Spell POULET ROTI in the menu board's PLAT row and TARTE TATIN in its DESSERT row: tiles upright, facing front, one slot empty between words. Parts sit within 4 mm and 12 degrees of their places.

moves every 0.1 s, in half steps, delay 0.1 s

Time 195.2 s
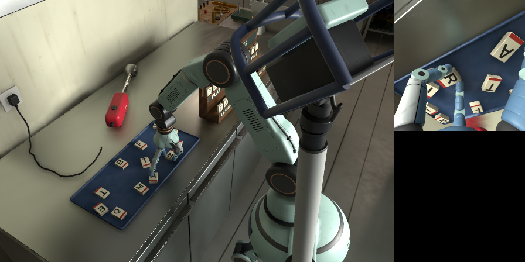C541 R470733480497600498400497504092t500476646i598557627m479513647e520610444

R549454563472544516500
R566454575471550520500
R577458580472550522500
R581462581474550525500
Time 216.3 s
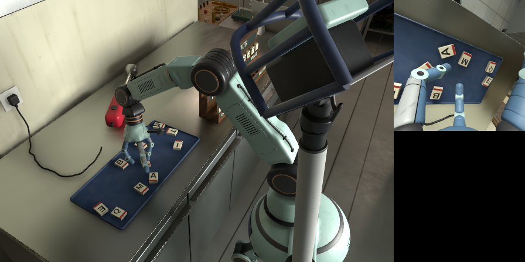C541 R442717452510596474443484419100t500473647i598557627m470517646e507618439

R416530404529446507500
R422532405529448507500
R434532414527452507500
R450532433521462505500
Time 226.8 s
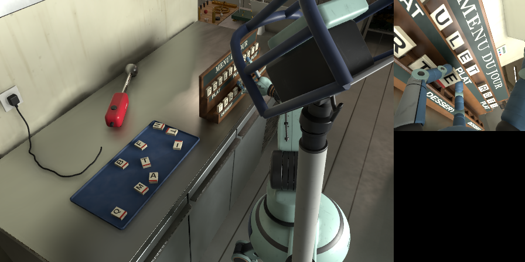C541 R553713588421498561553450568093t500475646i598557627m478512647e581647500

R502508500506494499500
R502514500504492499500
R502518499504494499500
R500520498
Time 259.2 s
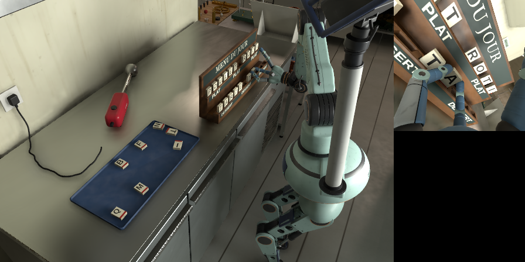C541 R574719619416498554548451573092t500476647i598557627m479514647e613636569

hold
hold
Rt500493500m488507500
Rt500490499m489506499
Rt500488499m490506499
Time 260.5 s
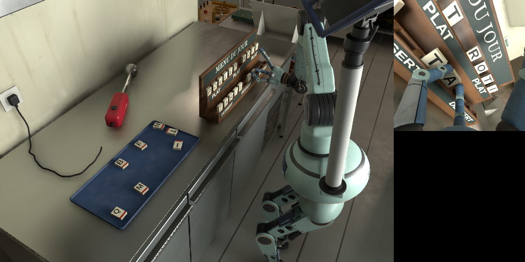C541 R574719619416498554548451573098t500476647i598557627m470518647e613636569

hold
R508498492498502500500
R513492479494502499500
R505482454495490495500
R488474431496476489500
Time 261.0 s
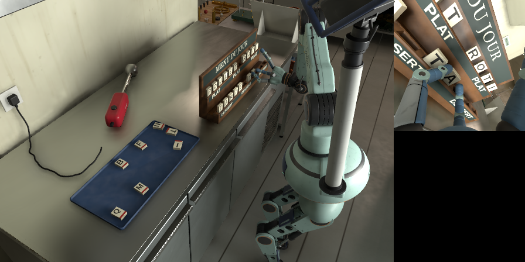C541 R575718616416501554547453575098t500476647i598557627m469518647e615632567

R466466412499464485500
R446462399502452482500
R435460394507444479500
R431460395514442477500
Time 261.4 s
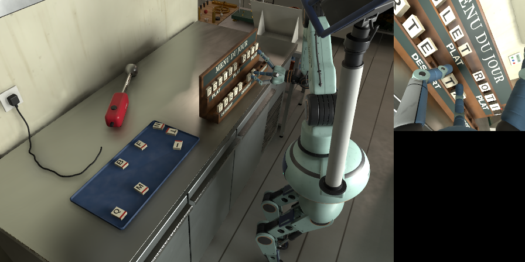C541 R567711596405511528519448584098t500476647i598557627m469518647e611619556

R430464397520438478500
R432466399524434477500
R433466404530432478500
R435470410534430479500
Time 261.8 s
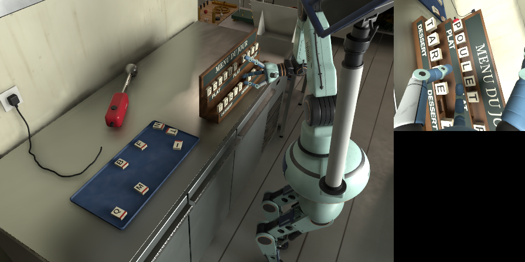C541 R552704573405527488473437573098t500476647i598557627m469518647e600608541

R436474415538428480500
R435474419540426481500
R436478423541428485500
R437482427542428487500
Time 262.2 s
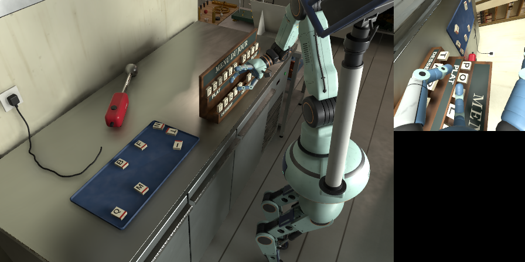C541 R538699554426549453435429528098t500476647i598557627m469518647e591602526

R438486432544428490500
R435488435543428492500
R434492439542428496500
R431498444542430498500
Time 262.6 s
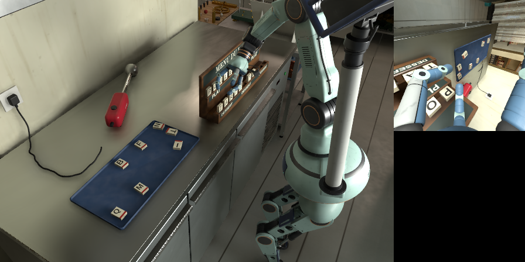C541 R526697538460571442431435468098t500476647i598557627m469518647e585600515

R428504448544430498500
R423510453543432500500
R415518459543432502500
R409528468542434504500
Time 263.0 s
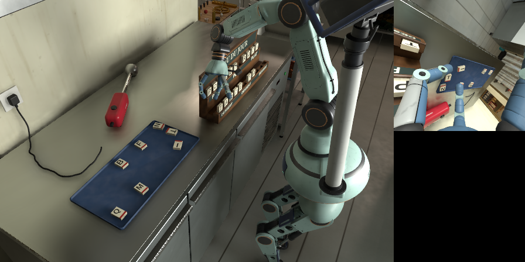C541 R510699528490589455461455420098t500476647i598557627m469518647e576602510

R400542478544436504500
R398556490545440502500
R401570503543444502500
R407580511541450502500
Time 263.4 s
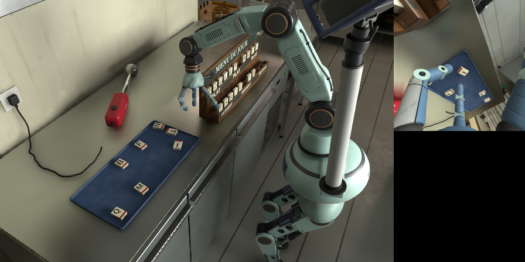C541 R489709525504599485505485401098t500476647i598557627m469518647e558612507

R428582516533460500500
R451576515525470498500
R477558511515482497500
R494538507505494497500
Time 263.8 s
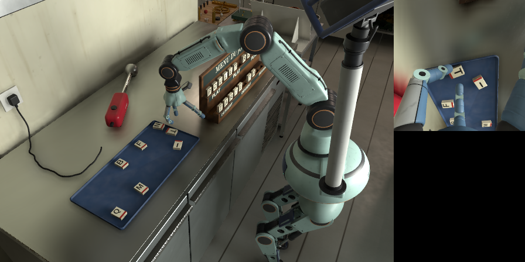C541 R476723528506600507531505405098t500476647i598557627m469518647e547621506

R501518504
R501508502
hold
R502502500
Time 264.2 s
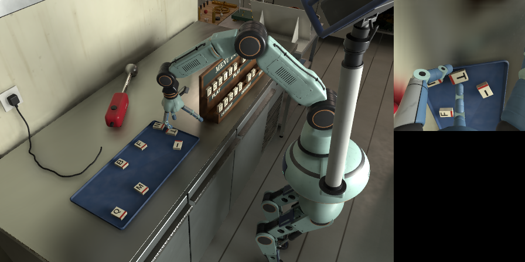C541 R475729529507599509534506406098t500476647i598557627m469518647e544625506

hold
hold
hold
Rt500493500
Rt500492500
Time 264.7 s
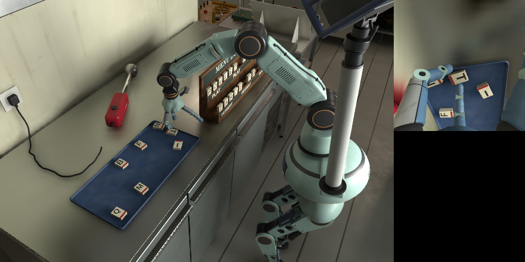C541 R475729529507599509534506406099t500476647i598557626m469518647e544624506

hold
hold
Rt500499500
hold
hold
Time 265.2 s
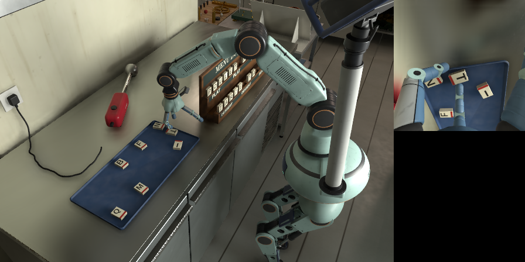C541 R475729529507599509533506406104t500468647i598557627m469518647e544624506

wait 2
R500508500500508500500
R502516500500514500500
R502520500500516500500
R502520499500514500500
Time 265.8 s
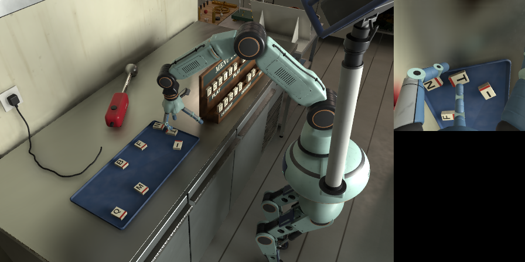C541 R475731529508599509526506404104t500468647i598557627m469518647e543626506

R502516499
R500510500
R495504495
R493502488m499500500
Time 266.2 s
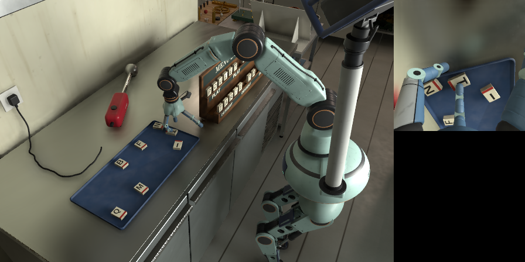C541 R475734528508599508523506403103t500468647i598557626m470518646e542627506

R490502483m498500500
R490502481m496501501
R490502483m495502501
R491498486m494504502
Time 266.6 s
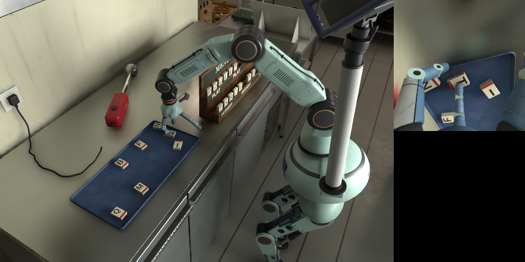C541 R473734525508599508523506403103t500468647i598557627m470517646e541628505

R495488485m494505502
R500478482497500503500m495505502
R505478479492500508500m501501500
R508484475487500511500m504498499
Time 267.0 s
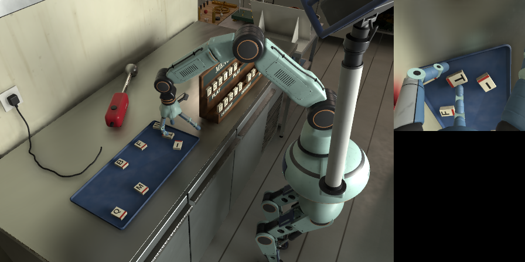C541 R473730520505600506523504403108t500468647i598557626m464521648e543625503

R505492479489500510500m505497499
R502496484495500505500m503497499
R500498490498500501500
hold
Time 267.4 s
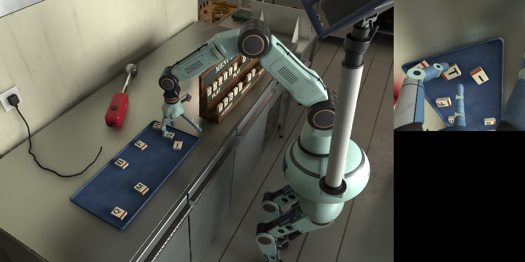C541 R473729517501600501522501403105t500468647i598557627m468519647e546622503

hold
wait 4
R500504498
R499510498
R499518498
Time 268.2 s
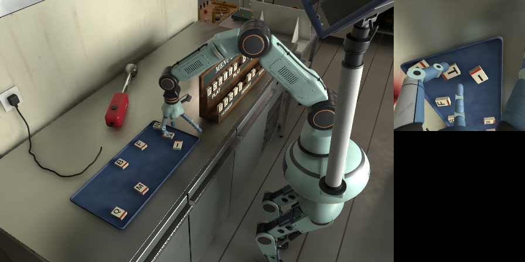C541 R473730516500600500522500403104t500468647i598557627m469518647e545622503

R498524500498500501500
R498528500
R500528500
R500520498
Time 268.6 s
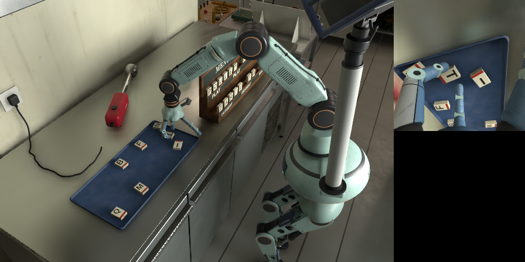C541 R473735516500600499522499403104t500468647i598557627m469518647e543625503

R500512500
R500506500
hold
hold
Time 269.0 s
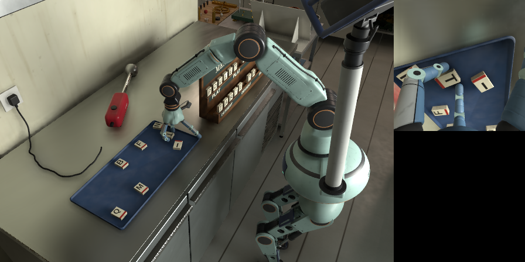C541 R473737516500600499522499403104t500468647i598557627m469518647e543625504

Rt500507500m509495500
Rm510494500
hold
hold
Rt500503499m504498499
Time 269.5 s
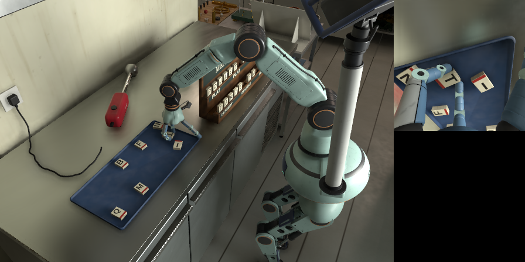C541 R473737516500600499522499403094t500474647i598557627m477513647e543625504

Rt500505497m506497498
Rt500507496m507496497
Rt500507496m507494497
Rm507492497
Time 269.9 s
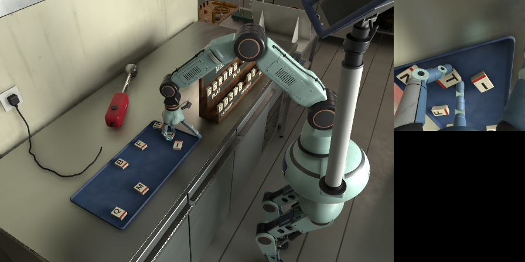C541 R473737516500600499522499403092t500477645i598557627m479515647e543625504

Rt500505499m506489496
hold
hold
R502488500501500502500
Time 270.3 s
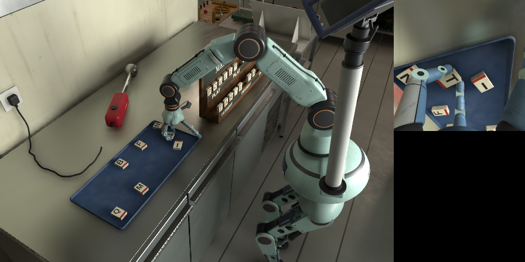C541 R473737516500600499522499403092t500475646i598557626m479513646e543625504

R506472499
R521450499495506503500
R539434501489516502500
R563420511479534501500
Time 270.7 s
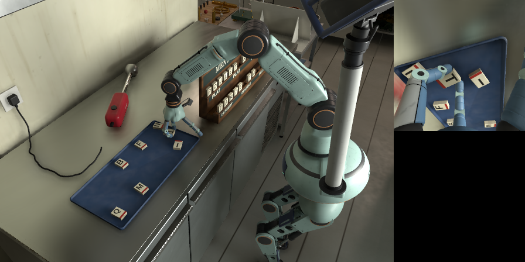C541 R476730516498600498519498402092t500475646i598557626m479513646e550618503

R584418520472548497500
R598424530468552496500
R602432537468554496500
R602438547468558496500
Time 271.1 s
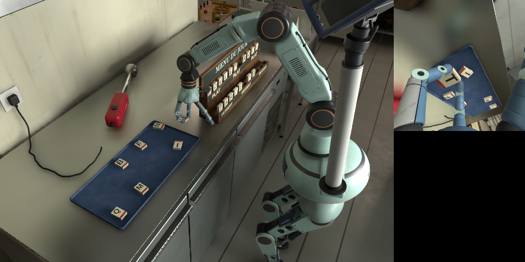C541 R494713520494598479486478403092t500475646i598557626m479513646e569605507

R600446553470560497500
R597454560471564499500
R590460563471564501500
R587464566472566506500
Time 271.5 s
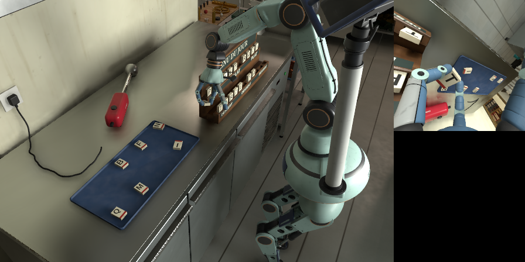C541 R515702531480591464446459426092t500475646i598557626m479513646e585598507

R585470568474566506500
R580476570473564508500
R575478572475564510500
R573482573476564513500
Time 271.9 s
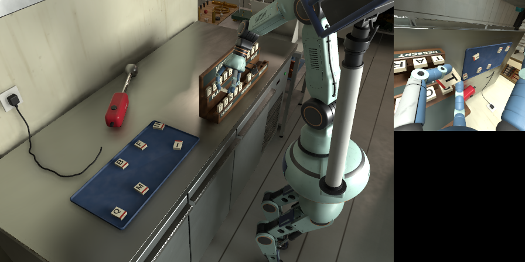C541 R532695546455581461424443469092t500475646i598557626m479513646e593595507

R572486577476566515500
R571490581473564518500
R569492582475564521500
R569496589476564525500
